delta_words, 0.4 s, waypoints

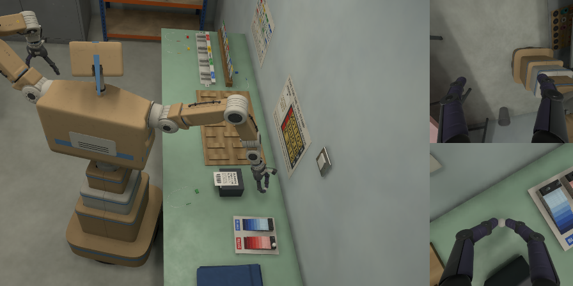R 462 1447 867, 43 87 -24, -49 0 -87, 11, tips 0 -14 146, 0 14 146. L -661 1293 1352, 0 100 0, 99 0 -16, 126, tips 0 75 146, 0 -74 147. Base. Camera 1528, 12 79 60, 99 -15 0

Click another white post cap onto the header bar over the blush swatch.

R right 16 near 149 cw 13 close 11t500507498i500490496 L right 0 B500500500
